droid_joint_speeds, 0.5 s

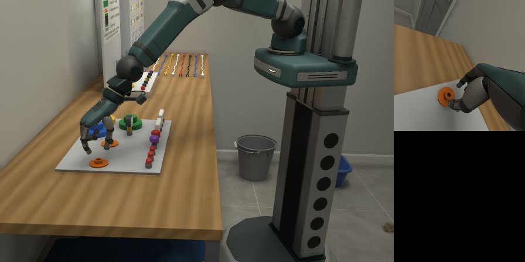R joints -19 65 67 11 0, 739 249 57, 0 0 -100, 95 32 0, 22, tips 15 21 124, 16 72 125, 6 44 74. Torso joints 727. Base. Camera 757 1298 518, -26 -89 -37, -96 27 3

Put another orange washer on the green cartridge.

[-0.01, 0.05, -0.04, -0.01, 0.00, 0.78, 0.000, 0.000, 0.000, 0.000, 0.000, 0.000, 0.000, 0.000, 0.000, 0.000, 0.000, 0.000, 0.000]
